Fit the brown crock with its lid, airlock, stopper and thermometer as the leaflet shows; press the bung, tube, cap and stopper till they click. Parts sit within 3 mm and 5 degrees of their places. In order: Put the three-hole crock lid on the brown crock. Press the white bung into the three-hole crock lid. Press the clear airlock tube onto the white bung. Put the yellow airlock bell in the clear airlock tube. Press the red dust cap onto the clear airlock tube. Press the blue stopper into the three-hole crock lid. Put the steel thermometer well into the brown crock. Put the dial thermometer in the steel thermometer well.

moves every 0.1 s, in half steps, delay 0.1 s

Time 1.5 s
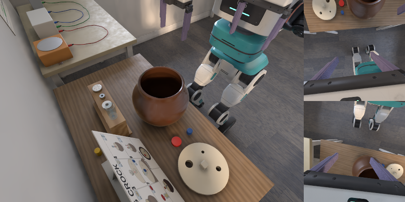C554 R521608422500600500560500420128e509554495 L590600392500600500439500580128e643545340

hold
B505500505
B518500516
B534501530
B546502540
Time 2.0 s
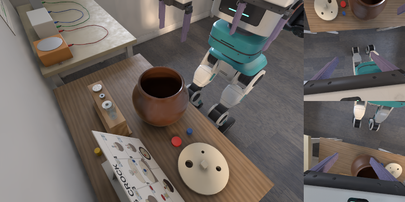C554 R518608416500600499563500422128e505554491 L588600388500600500437500578128e643545339

R498502494 B550502544
L502500499 B545501541
B534501531
B518501516
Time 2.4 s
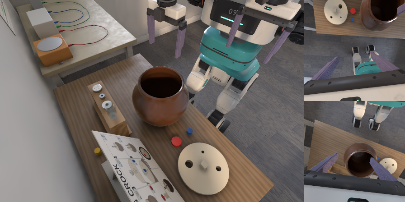C554 R509609389500600500572500431128e487554462 L582600370500600501428500569128e643545329

R502498506 L501498504 B510500504
R502498506 L501498504 B516500499
B532500499
B545500500
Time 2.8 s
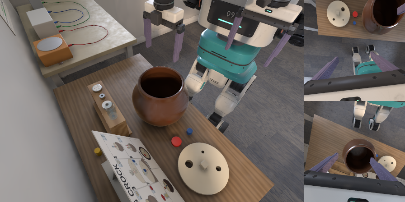C554 R505608383500600500573500432128e481554453 L578599365500600500427500568128e641545324

B550500501
B546500500
B534500500
B517500500
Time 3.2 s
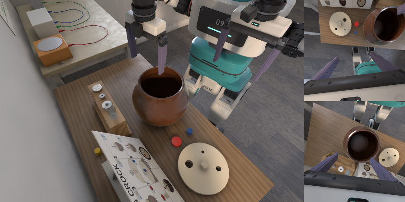C554 R491609367500600500573500432128e468554439 L564600349500600500427500568128e627545310

hold
hold
hold
hold
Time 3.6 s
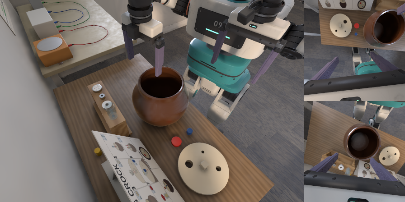C554 R490608366500600500573500432128e465554435 L563600348500600500427500568128e624545307

hold
hold
B501500502
B503500514
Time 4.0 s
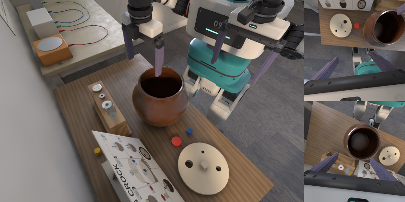C554 R490608366500600500573500432128e465554436 L563600348500600500427500568128e624545307

B507500532
R501500497 B511500547
B513501553
R501500497 L502500499 B512501548
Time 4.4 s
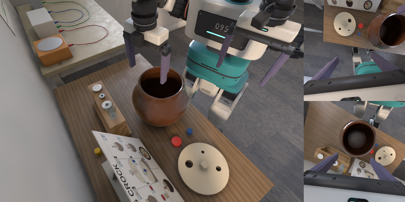C554 R494608353500600500580500440128e462554423 L568600344500600500420500560128e632545309

R502500499 B508500534
L501500502 B503500515
R497500505 L497500503
hold
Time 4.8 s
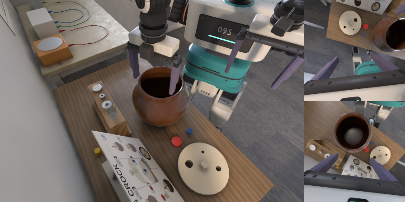C554 R498609343500600500585500447128e461554407 L573600340500600500415500553128e642545311

hold
hold
R476510504500526500460 L491518484502504499460
R450518508500552500460 L481540468503508497460
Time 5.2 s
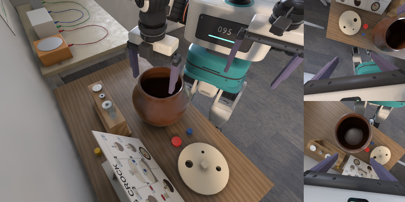C554 R498609344500600500584500445128e461554408 L573600340500600500415500553128e641545311

R435524508500564500460 L471560450503512497460
R432526509500570500500 L466572440503514497500e479540473
R432528509500572500460e484510535 L465580436505514496500e475542474
R430530510500572500470e485508532 L462582434505516496460e471544474
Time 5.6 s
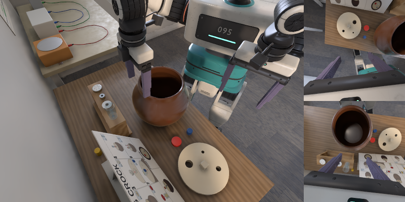C554 R483614346500600500546500411089e456557414 L567614329503600504421500561098e637553306

R430530510500574500500e486510530 L461582433503516497464
R432532509500574500500 L464584434503516497500
R433532509501572502500 L464584434503516497500
R433534509501572502500 L465586436503516497500
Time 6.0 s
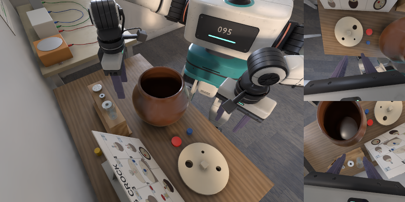C554 R468621348501600500492500400068e453559421 L559632314508599508429500570052e629563300

R435538508500574500500 L465588438501516497500
R438542509500574500500 L466588440501516497500e453542492
R442548510501572502500 L470590447503514497500e455540496
R450552508499568503500 L475588455501514497500
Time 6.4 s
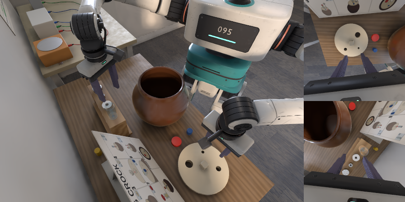C554 R454630350501600500440501420068e451563425 L551652301512599510437500578052e619573298

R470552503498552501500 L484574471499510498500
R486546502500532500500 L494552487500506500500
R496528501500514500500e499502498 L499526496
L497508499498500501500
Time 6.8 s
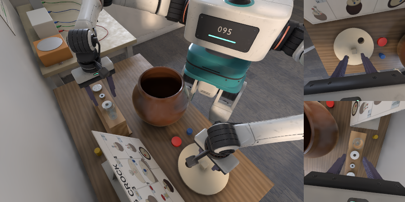C554 R448640351500600500417501444068e449568426 L549666296515598511443499582052e612582297

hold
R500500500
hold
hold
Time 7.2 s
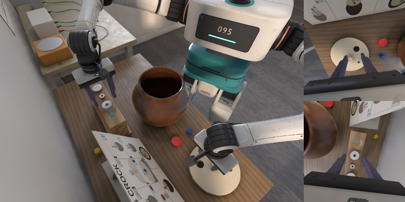C554 R448641351500600500417500445068e450567426 L549666296514598510443500582052e612582297

L504498501
L525496500
L548492499500498500500
L558488498
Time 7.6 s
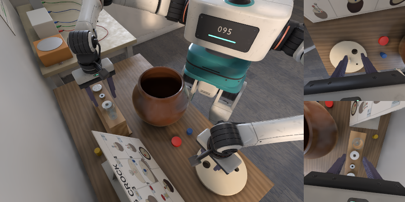C554 R448641351501600500417500445068e450567426 L552666296514598510442500582052e614582297

L556490499500498500500
L535506499
L515518500
L504516501
